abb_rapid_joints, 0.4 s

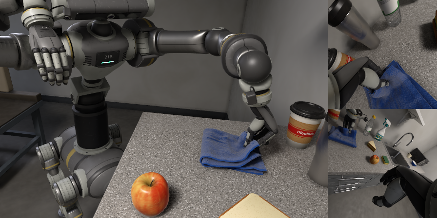R joints 152 76 -78 142 -85 95 -114, 487 -231 1113, 0 0 -100, 100 0 0, 40, tips 13 13 104, 18 66 105, 3 66 105, -10 66 102, -23 68 92. L joints 130 22 -99 63 84 -87 84, 798 130 960, -25 -24 -94, -69 -64 35, 2, tips 13 -31 106, 18 -45 106, 7 -45 106, -10 -38 102, -23 -40 92. Torso joints 138. Camera 1056 -369 1300, -70 56 -44, 61 79 4
T_ROB_R: MoveAbsJ [152.2,75.6,-78.3,141.6,-85.3,95.4,-113.8], vmax, fine, tool0;
T_ROB_R: g_MoveTo 40.1;
T_ROB_R: Set_thumb [12.7,13.1,104.2];
T_ROB_R: Set_index [17.5,65.9,105.1];
T_ROB_R: Set_middle [3.3,65.6,105.2];
T_ROB_R: Set_ring [-10.4,66.1,102.2];
T_ROB_R: Set_little [-22.9,67.6,91.9];
T_ROB_L: MoveAbsJ [129.7,22.5,-99.3,63.4,83.9,-86.8,83.6], vmax, fine, tool0;
T_ROB_L: g_MoveTo 1.7;
T_ROB_L: Set_thumb [13.2,-30.8,105.6];
T_ROB_L: Set_index [18.0,-45.3,106.4];
T_ROB_L: Set_middle [6.9,-45.0,106.3];
T_ROB_L: Set_ring [-10.5,-38.3,102.0];
T_ROB_L: Set_little [-23.1,-39.9,91.9];
Set_torso [138.2];

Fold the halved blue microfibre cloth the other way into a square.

T_ROB_R: g_MoveTo 40.4;
T_ROB_R: Set_thumb [12.6,13.2,104.2];
T_ROB_R: Set_index [17.7,66.6,105.3];
T_ROB_R: Set_middle [3.4,65.6,105.2];
T_ROB_R: Set_ring [-10.0,66.3,102.3];
T_ROB_R: Set_little [-22.8,67.8,91.9];
T_ROB_L: MoveAbsJ [129.1,22.0,-98.7,61.0,85.1,-87.2,81.6], vmax, fine, tool0;
T_ROB_L: g_MoveTo 0.0;
T_ROB_L: Set_thumb [16.2,-57.8,92.6];
T_ROB_L: Set_index [17.0,-33.3,101.4];
T_ROB_L: Set_middle [3.9,-39.0,102.3];
T_ROB_L: Set_ring [-11.5,-44.3,103.0];
T_ROB_L: Set_little [-25.1,-44.9,92.9];
